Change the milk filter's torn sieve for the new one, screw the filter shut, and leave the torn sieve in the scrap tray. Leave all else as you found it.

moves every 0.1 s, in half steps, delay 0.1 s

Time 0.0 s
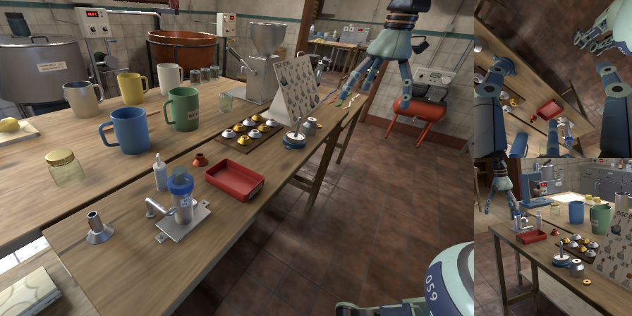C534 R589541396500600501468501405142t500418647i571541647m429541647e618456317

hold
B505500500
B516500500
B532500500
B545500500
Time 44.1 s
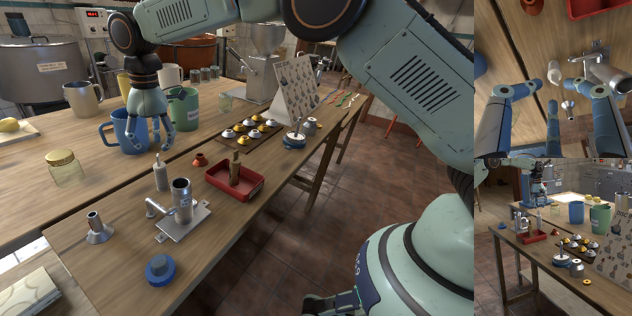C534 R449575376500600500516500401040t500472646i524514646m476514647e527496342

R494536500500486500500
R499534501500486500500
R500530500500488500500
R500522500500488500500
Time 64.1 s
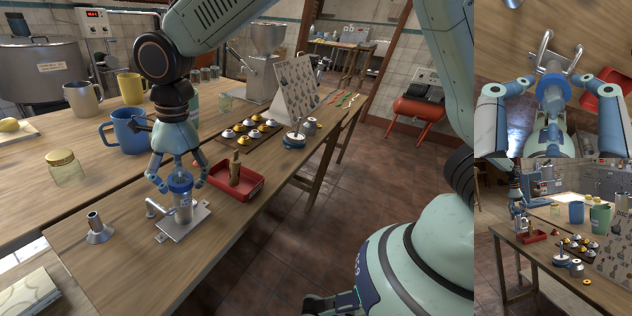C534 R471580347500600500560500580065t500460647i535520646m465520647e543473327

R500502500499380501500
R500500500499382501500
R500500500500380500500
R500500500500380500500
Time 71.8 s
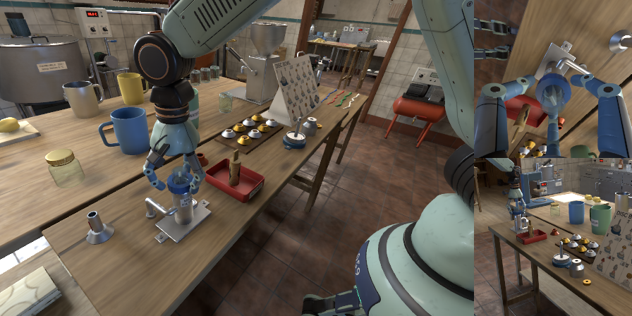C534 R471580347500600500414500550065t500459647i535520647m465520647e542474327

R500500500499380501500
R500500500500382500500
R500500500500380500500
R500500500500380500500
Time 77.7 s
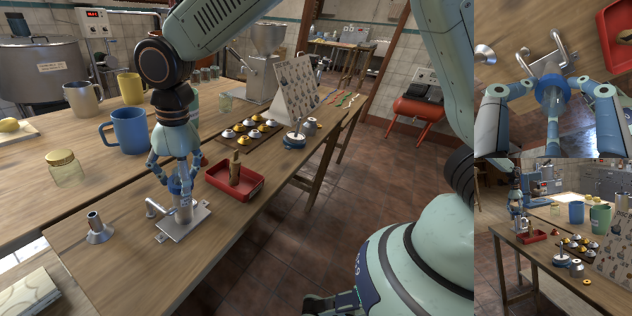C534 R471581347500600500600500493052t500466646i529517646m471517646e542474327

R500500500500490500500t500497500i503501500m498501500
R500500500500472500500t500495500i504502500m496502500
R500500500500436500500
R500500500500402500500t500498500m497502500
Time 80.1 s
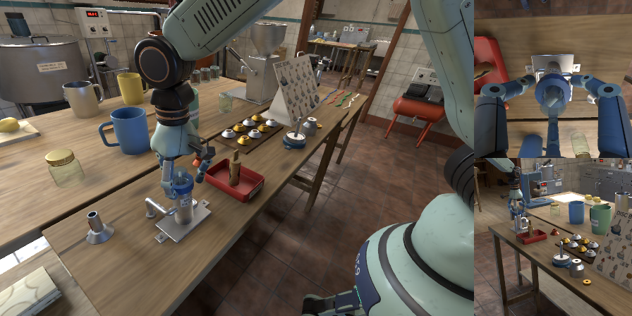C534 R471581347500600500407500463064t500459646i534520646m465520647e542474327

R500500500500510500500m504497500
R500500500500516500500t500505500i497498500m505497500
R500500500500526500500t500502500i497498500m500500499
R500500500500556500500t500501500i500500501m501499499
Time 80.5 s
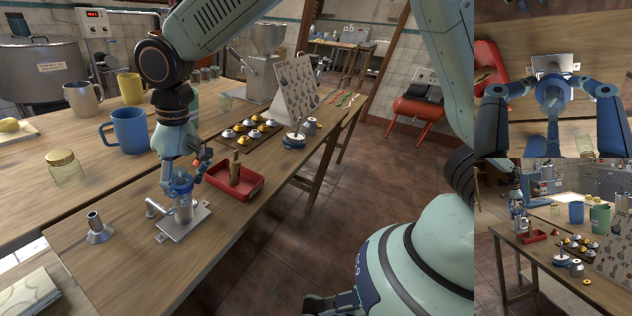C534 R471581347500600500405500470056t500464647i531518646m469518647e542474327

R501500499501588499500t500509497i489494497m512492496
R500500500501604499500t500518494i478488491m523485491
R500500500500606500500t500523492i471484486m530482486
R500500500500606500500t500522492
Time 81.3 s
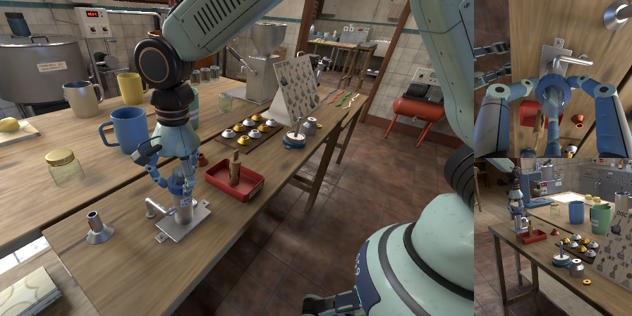C534 R471582347500600500452500588051t500467646i530516646m471518646e542474327

R500498500501558501500
R500498500501544501500i469488487m527481487
R500498500500542500500
R500498500500542500500i469490487m525480487
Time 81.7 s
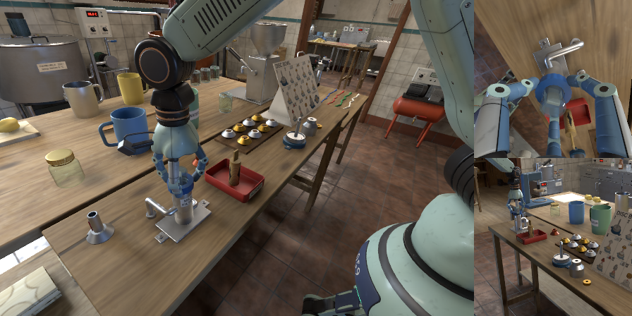C534 R471582347500600500497500600051t500467646i531515646m472519646e542474327

R500500500500540500500
R499500499500532500500i466493486m523477487
R500500500500496500500i464496486m521474487
R503500500500484500500i464498486m520471487
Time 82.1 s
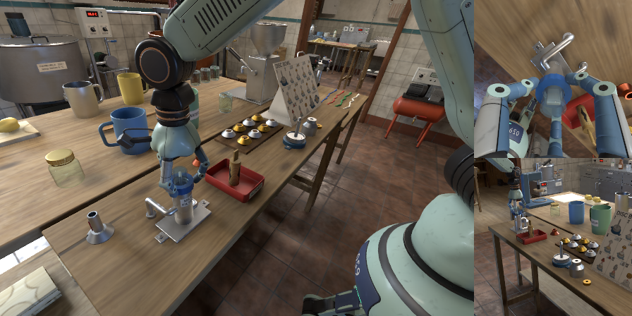C534 R471582347500600500524500597052t500467646i533511646m475523646e542474327

R503500500
hold
hold
R506500500500498500500t500517494i472496489m521478489
R508500500501494499500t500507498i490498497m508492497
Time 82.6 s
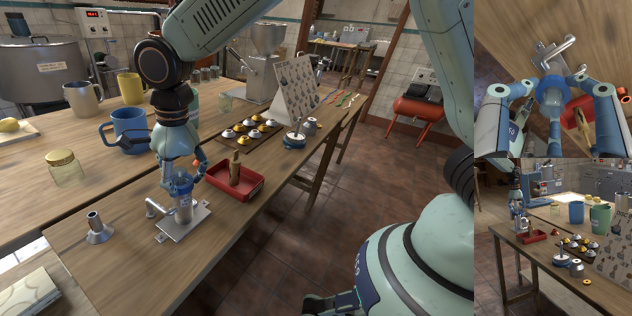C534 R470582347499600500516500599052t500467646i530513646m472521647e542474327

R508500500500494497500t500499500i501500500m499500500
R506500500499496499500t500497500i502502500m498501500
Rt500496500i503502500m496502500
R503498500t500484500i511510500m486506500
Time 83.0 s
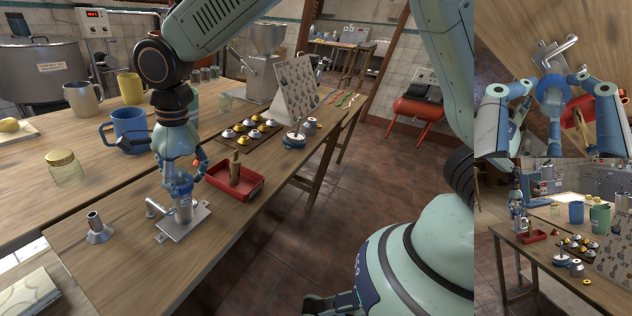C534 R471582347500600500512500599056t500465646i534514646m471522647e542474327

R503488500t500474500i523518499m477510500
R500474500t500467500i530522499m470514500
R500456500t500468500i525517500m473513500
R500442500t500480500m482509499
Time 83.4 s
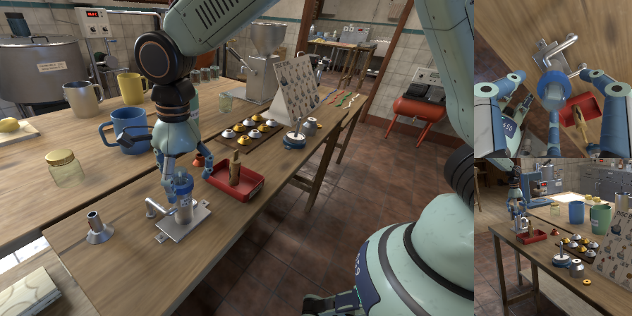C534 R471579347500600500512500599107t500438647i555530647m449531648e543473327

R500426500t500493500i507505500m489505499
R497416500t500497499i503502500
R497416500
R500422500t500499500
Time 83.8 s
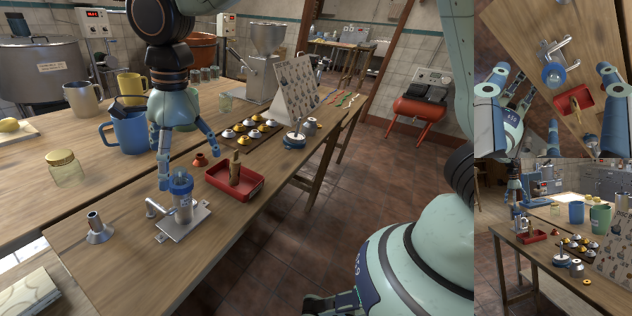C534 R471563347500600500512500599142t500419647i571541647m429541647e549469325

R500440500
R500460500
R500480500
hold
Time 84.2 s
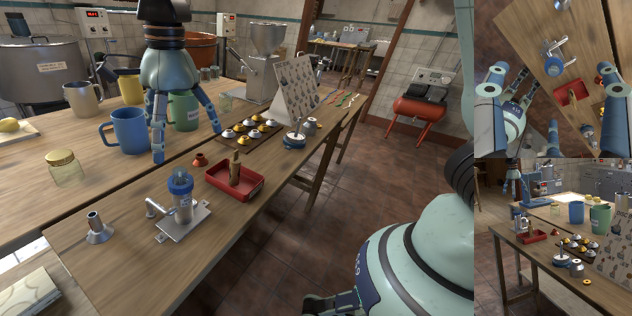C534 R472550347500600500512500599142t500418647i571541647m429541647e552466324

hold
hold
hold
hold
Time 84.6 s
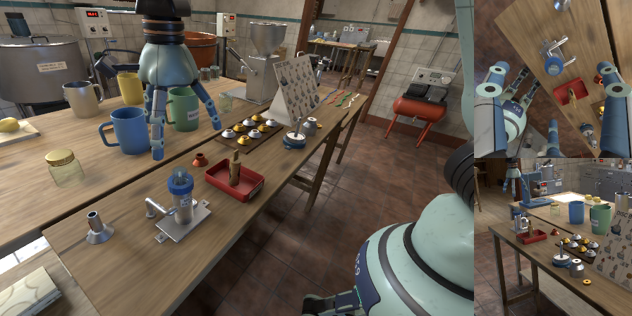C534 R471549347500600500512500599142t500418647i571541647m429541647e552466324

hold
hold
hold
hold
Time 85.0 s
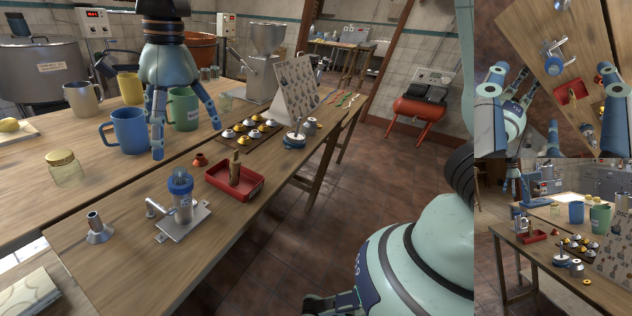C534 R471549347500600500512500599142t500418647i571541647m429541647e552466324

done
